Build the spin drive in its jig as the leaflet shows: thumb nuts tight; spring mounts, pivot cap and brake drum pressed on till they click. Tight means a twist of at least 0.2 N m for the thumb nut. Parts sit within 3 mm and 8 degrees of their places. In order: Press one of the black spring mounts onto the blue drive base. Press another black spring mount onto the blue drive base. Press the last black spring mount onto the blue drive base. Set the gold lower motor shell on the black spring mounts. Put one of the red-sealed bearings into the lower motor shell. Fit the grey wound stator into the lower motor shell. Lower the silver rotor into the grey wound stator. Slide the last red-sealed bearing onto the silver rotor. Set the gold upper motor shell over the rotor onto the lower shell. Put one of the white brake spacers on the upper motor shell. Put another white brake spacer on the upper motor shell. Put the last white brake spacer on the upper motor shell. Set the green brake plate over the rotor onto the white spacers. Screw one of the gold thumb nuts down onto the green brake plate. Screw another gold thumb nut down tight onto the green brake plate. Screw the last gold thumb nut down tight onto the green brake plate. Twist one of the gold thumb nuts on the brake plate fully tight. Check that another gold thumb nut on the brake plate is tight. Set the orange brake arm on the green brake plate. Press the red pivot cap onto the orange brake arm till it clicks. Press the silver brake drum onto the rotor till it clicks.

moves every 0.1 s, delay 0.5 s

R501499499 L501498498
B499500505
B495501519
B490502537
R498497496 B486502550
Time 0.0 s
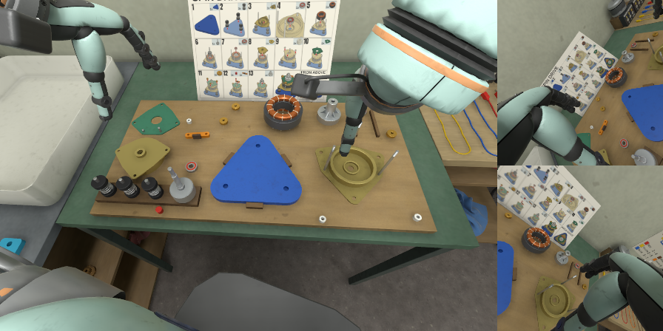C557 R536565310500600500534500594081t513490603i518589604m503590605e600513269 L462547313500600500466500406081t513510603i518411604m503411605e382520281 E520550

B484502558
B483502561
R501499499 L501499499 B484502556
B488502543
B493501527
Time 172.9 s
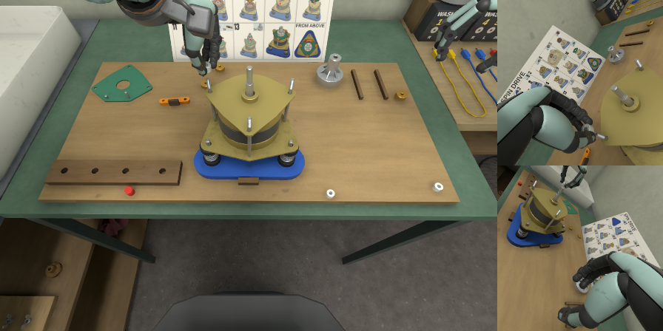C560 R577553324500600500419500558039t513513604i520565605m505565605e627514246 L486557326499600501465500406007t513471604i520453605m505451605e411492276 E500546

L498498500
hold
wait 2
L499502499
L499505499
L499506499
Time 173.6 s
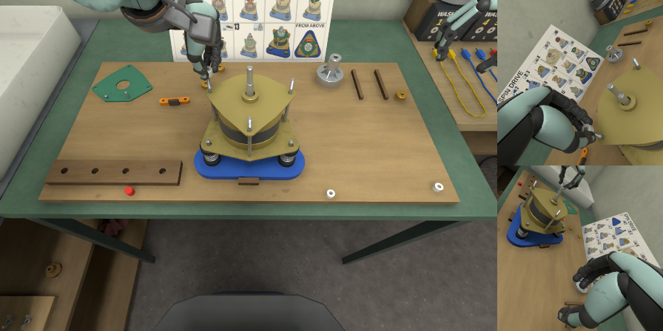C560 R577553324500600500419500558039t513513604i520565605m505565605e627514246 L486558325500600500465500406007t513471604i520453605m505451605e411492276 E500546

L499505499
L499503498
L499500498
hold
hold
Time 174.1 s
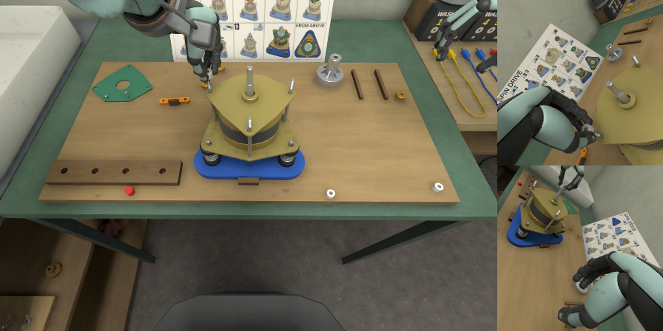C560 R577553324500600500419500558039t513513604i520565605m505565605e627514246 L486560325500600500465500406007t513471604i520453605m505451605e411493277 E500546

L499502499500500499500
L498506499500500498500
L498507499500500497500
L498508499499500497500
L499508499
L499507499t501492498i499505499m500503499e502502503
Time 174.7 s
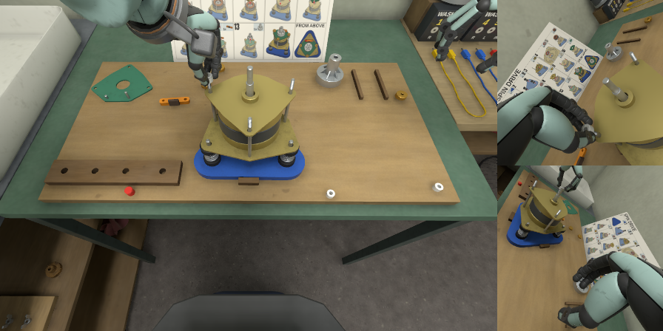C560 R577553324500600500419500558039t513513604i520565605m505565605e627514246 L486561325500600500465500406007t513471604i520453605m505451605e411493277 E500546

Lt500497499i500502499m500501499
Lt500501500i500499500m500499500
Lt500501500m500499500
L499499499t500502500i500498500m500498500
Lt500502500i500497500m500498500
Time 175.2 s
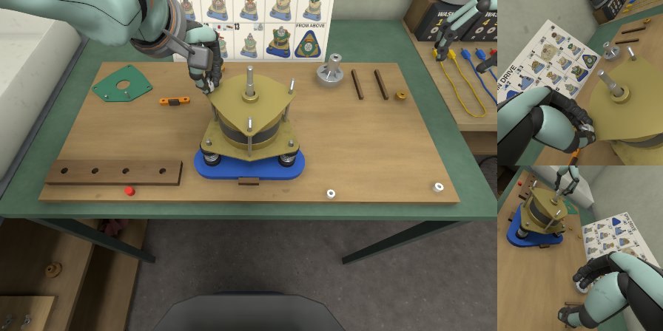C560 R577553324500600500419500558039t513513604i520565605m505565605e627514246 L486566325504600499465500406007t513471604i520453605m505451605e410496279 E500546

Lt501506500i500492500m500494500
Lt501504500m500495500
hold
Li500499500
hold
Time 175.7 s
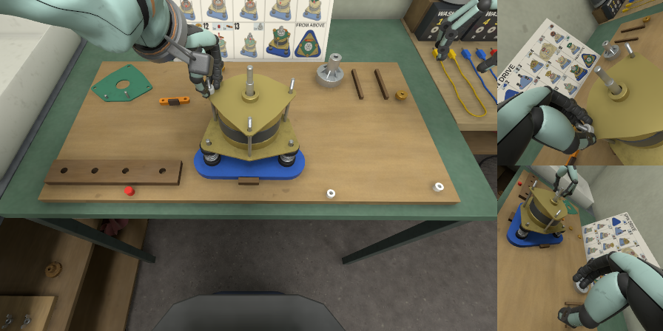C560 R577553324500600500419500558039t513513604i520565605m505565605e627514246 L486567325503600499465500406010t512473605i520451606m505449605e410496279 E500546

hold
R501504496500502500500t500506500i500495500m500495500 L499492499
R503510492500504500500 L498484499500501500500
R506516487501507500500i500495500m500495500 L494478498500502500500
R509523482501510500500t500504500i500496500m500495500 L485476498500504500500
R510530478500513500500i499498500m500498500 L470482499500509500500
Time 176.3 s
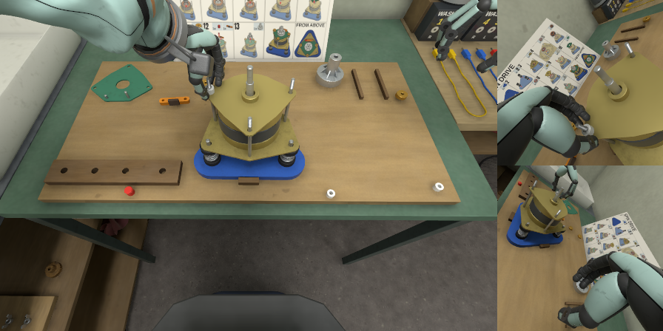C560 R577553324500600500419500558039t513513604i520565605m505565605e627514246 L486567325503600499465500406021t513478605i520444606m505444605e410496279 E500546

R511534476500515500500t500501500i500498500m500498500 L456489499500513501500
R512536476500516500500t500502500i500498500m500498500 L450493500501514501500
R513536476500516500500t500507498i500496499m500495498 L449495500500515501500
R513536475500515500500t500502500i500499500m500498500 L450496499500515501500
R513536475499515500500t500499500i500501500m500501500e501510476 L451496499500515501500
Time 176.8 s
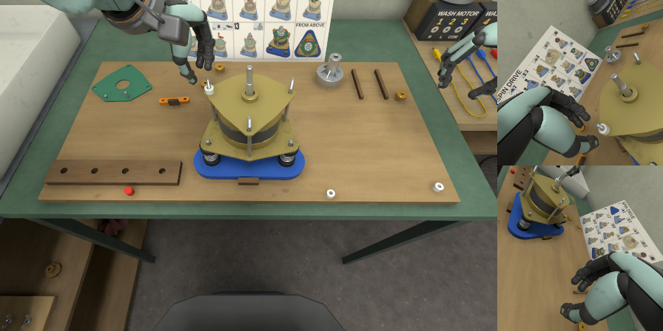C560 R581563318500600501427500569026t513520604i520559605m505559606e630518239 L481558325503600499460501409021t513478605i520444606m505444605e405495275 E500546

R512532478499514500500e500509481 L450496500500515502500
R509526482500511500500 L451496500500514502500
R507519487500508500500 L456497500500513501500
R505512491500506499500 L463497500500511501500
R502505495 L472498499500508501500
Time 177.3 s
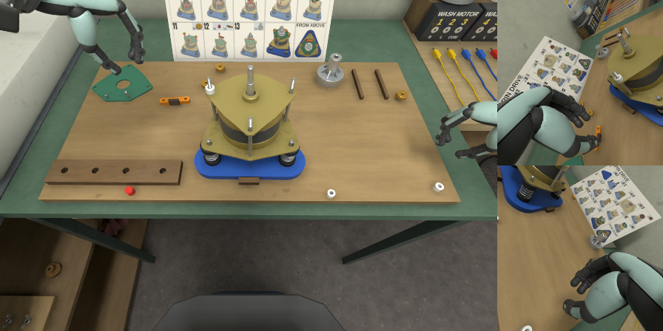C560 R588584305500600501451499587019t513524604i520556605m505555605e633525222 L454555325502600500436501423021t513478605i520444606m505444605e384507261 E500546

L482498499500506501500
L491498499
hold
hold
hold
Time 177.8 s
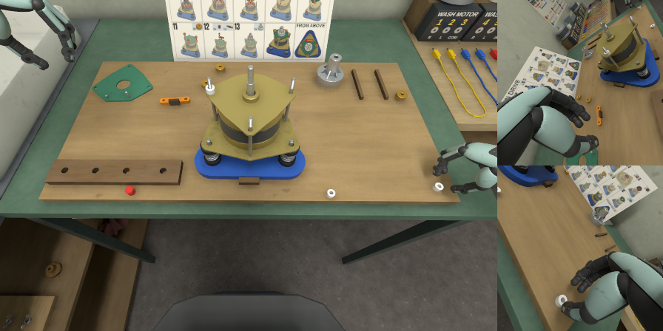C560 R592596298500600500467500594023t513521604i520557605m505557605e632528214 L431554326501600500419501441021t513478605i520444606m505444605e376514250 E500546

hold
hold
L501499499
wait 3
R501505499500500501500
R501510499
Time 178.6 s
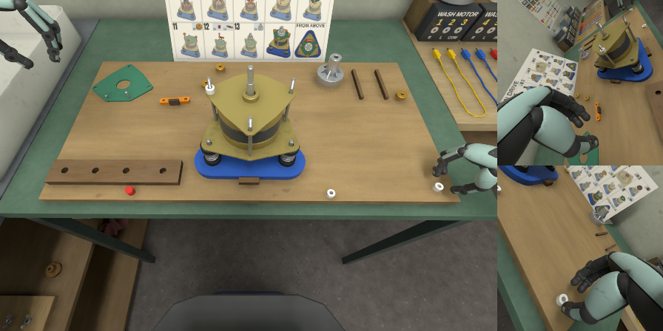C560 R592596298500600500467500594023t513521604i520557605m505557605e632528214 L427553326500600500417500444021t513478605i520444606m505444605e376515249 E500546

R501512499500501500500
R500511499
R500506498
hold
hold
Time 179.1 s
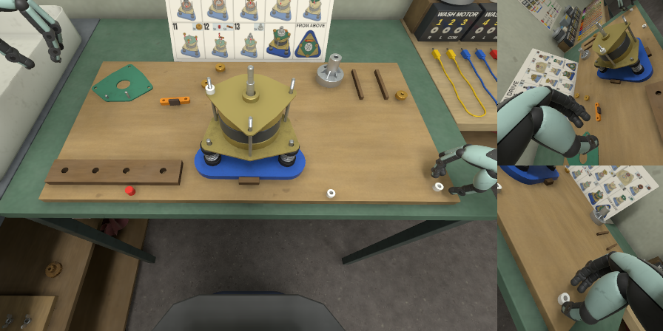C560 R592598298499600500467500594023t513521604i520557605m505557605e632528214 L427554326500600500417500444021t513478605i520444606m505444605e376515249 E500546

Rt500502500i500497500m500498500
Rt500504500i500495500m500495500
hold
Rt500504500i500495500m500495500
Ri500495500m500495500
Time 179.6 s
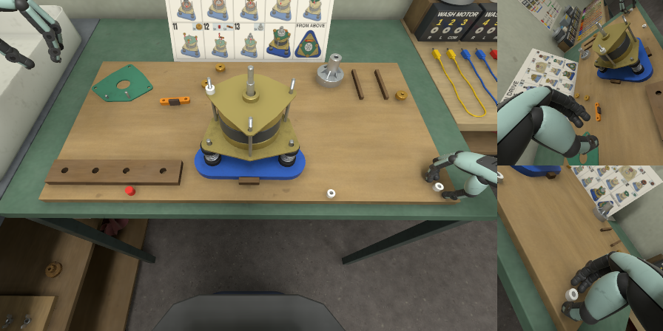C560 R593602297500600500467500595023t513522604i520558605m505557605e633528217 L427554326500600500417500444021t513478605i520444606m505444605e376515249 E500546

Rt500503500i500494500m500495500
Rt499503500i500494500m500495500
Rt499503500i499493499m500495500
R500500499t500499500i499493499m500499500
Rt501503499i499497499m500499499
Rt501509497i499497498m500498498
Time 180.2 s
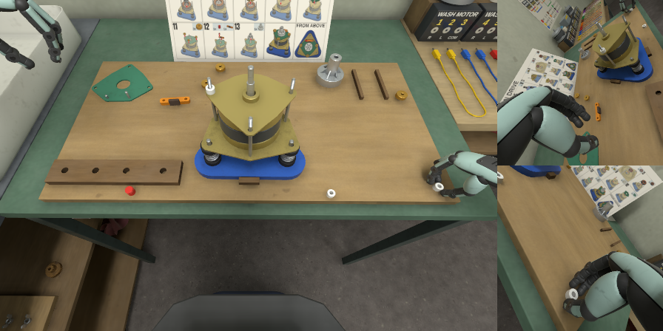C560 R593602298500600500467500595013t513526604i520553606m505551605e633528217 L427554326500600500417500444021t513478605i520444606m505444605e376515249 E500546

Rt501513496i499496498m500496498
hold
Rt501510497i499494498
Rm500495498
hold
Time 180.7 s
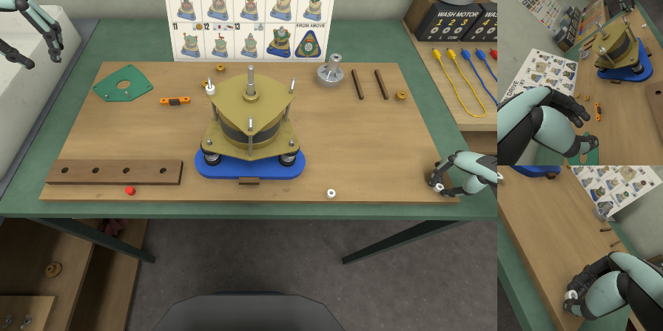C560 R592602298500600500467500595009t513526605i520547606m505547605e633528217 L427554326500600500417500444021t513478605i520444606m505444605e376515249 E500546

hold
R500492499
R500484499
R500472499 L500498498
R499463499
